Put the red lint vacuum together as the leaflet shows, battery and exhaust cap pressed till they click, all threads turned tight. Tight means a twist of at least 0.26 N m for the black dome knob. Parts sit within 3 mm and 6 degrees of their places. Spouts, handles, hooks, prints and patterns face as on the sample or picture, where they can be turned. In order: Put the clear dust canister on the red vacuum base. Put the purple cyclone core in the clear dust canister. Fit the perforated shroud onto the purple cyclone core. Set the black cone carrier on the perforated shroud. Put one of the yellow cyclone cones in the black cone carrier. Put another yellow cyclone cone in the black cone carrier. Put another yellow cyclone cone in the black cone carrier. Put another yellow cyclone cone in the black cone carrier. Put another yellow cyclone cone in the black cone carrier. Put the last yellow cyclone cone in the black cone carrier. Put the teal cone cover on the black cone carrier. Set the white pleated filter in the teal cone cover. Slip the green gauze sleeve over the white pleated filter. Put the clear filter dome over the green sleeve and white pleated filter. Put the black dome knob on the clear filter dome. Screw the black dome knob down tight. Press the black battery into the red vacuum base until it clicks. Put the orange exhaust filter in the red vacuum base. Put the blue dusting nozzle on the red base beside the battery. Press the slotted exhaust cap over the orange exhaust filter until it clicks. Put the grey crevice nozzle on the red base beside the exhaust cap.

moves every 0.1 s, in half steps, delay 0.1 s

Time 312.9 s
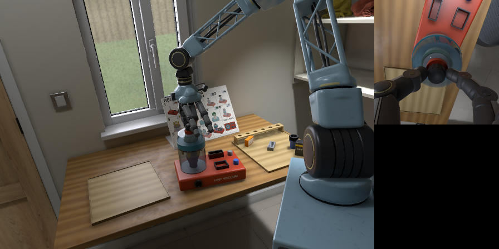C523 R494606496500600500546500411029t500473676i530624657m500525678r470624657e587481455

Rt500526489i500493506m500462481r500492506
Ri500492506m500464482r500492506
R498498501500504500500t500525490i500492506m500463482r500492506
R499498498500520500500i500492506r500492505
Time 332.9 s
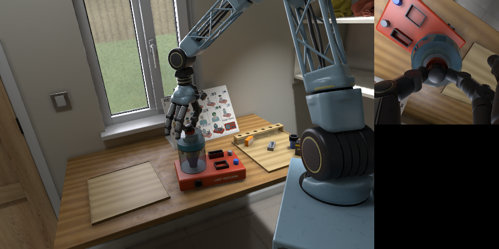C523 R493606496500600500428500431024t500475675i530594676m500523677r470595676e575475442

hold
hold
R500500500502502499500t500518493m500472488
R500500500502500499500t500504499m500493498e504502505
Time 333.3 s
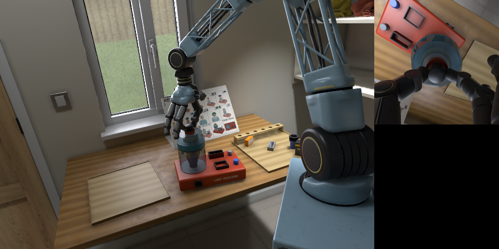C523 R493606496500600500425500433024t500475675i530594676m500523677r470595676e574474441

R500500500500500500500t500499500m500500501e504502505
Rm500501500e501500502
Rt500499500
Rt500499500m500500499
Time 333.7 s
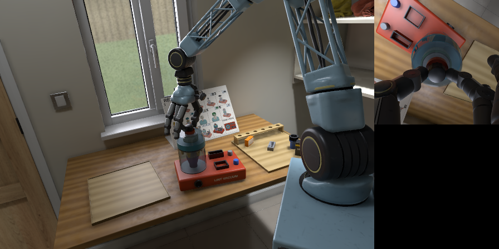C523 R493606496500600500426500433029t500473676i530594676m500526678r470595676e575475442

Rt500497500m500503500
Rt500493500i500513494m500507500r500512494
Rt500492500i500517491m500507500r500517491
Rt500495500i500517490m500504500r500520488
R500496500t500498500i500516489r500516489
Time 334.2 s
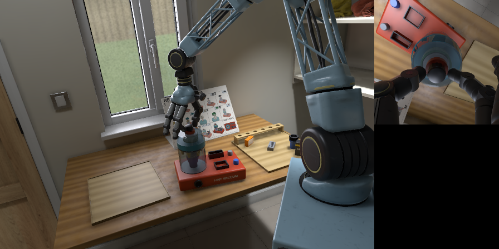C523 R493606496500600500426500433039t500468676i530604672m500531678r470604672e574475442

R502480499t500497500i500514490m500503500r500514490
R507464501t500496500i500511492m500504500r500510492
R524454505i500506495
R545454509500498500500
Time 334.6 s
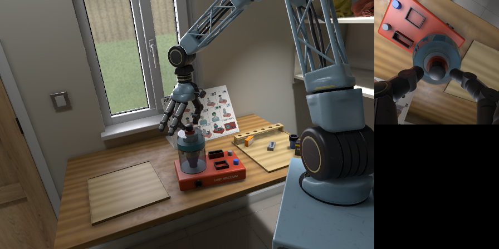C523 R494603496500600500426500433046t500464676i530622659m500534678r470622660e575473439

R576468516500494500500i500501499
R599486519500494500500i500503497r500501499
R611498523499494498500i500503497
R611498523499494498500
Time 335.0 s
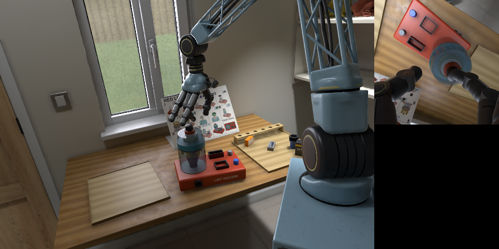C523 R511596499499600500428500431050t500462676i530623659m500536678r470624657e583468427

R611498521499494498500i500503497
R611500521502494499500
R610506524502494499500
R609512522499494498500e524498486
